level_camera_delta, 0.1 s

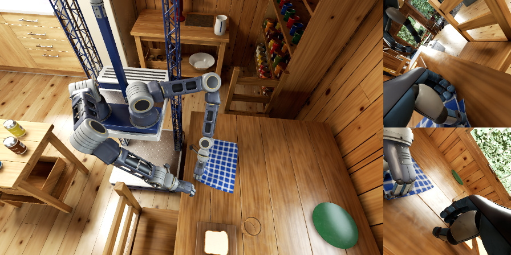R 6 999 333, 18 98 -2, 98 -18 -13, 20, tips 13 23 104, 18 56 106, 4 56 106, -10 56 102. L 58 1098 454, -2 99 -13, 29 13 95, 34, tips 8 -3 104, 18 -52 106, 3 -47 105, -11 -50 102. Camera 1116, 2 81 59, 100 -2 0

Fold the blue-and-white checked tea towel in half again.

R500500500500500500499t500500500i500500500m500500500r500500500 L500502501499500500484t504479500i500504500m501491499r501487501
